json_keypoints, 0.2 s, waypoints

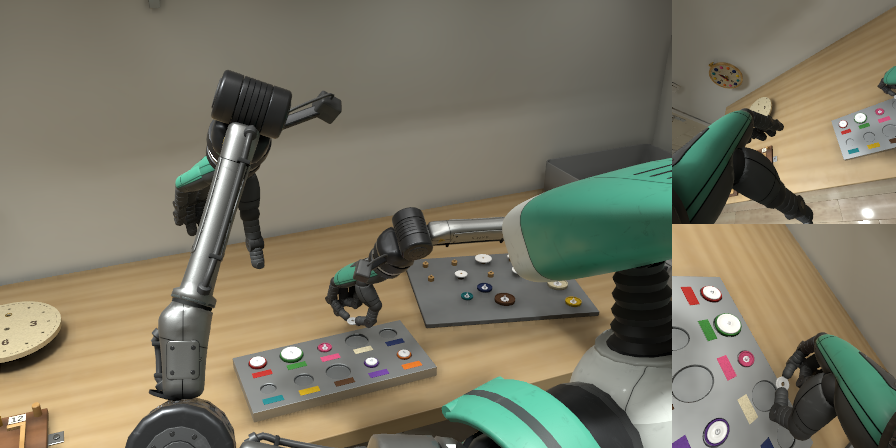R 597 19 889, 0 1 -100, 96 28 0, 5, tips 18 32 106, 18 60 108, 6 44 67, -10 41 59, -21 40 54. L 467 285 1185, 0 0 -100, -100 0 0, 96, tips 15 12 123, 21 -106 124, 4 -106 125, -13 -107 122, -28 -104 102. Base. Camera -242 613 1578, 75 -50 -44, -57 -82 -3
{"right": {"points": [597.2, 18.0, 1008.6, 584.6, 15.6, 888.6, 609.0, 22.8, 888.6], "thumb": [18.0, 31.9, 106.4], "index": [18.3, 60.3, 108.2], "middle": [6.2, 44.3, 67.0], "ring": [-9.7, 41.3, 59.4], "little": [-21.2, 40.0, 53.9]}, "left": {"points": [467.4, 284.7, 1305.0, 409.5, 284.6, 1185.0, 525.5, 284.7, 1185.1], "thumb": [15.0, 12.0, 123.1], "index": [21.1, -105.7, 124.2], "middle": [4.0, -106.2, 125.3], "ring": [-12.5, -106.9, 121.5], "little": [-28.1, -104.4, 102.2]}, "base": [0.0, 0.0, 0.000]}

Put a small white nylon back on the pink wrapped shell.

{"right": {"points": [600.5, 56.5, 1001.1, 589.4, 54.2, 881.1, 610.8, 61.1, 881.1], "thumb": [17.8, 33.1, 105.3], "index": [19.0, 56.6, 106.8], "middle": [6.2, 44.2, 66.0], "ring": [-9.6, 41.2, 59.5], "little": [-20.9, 40.0, 53.8]}, "left": {"points": [467.2, 284.6, 1305.1, 409.3, 284.5, 1185.1, 525.3, 284.5, 1185.2]}}
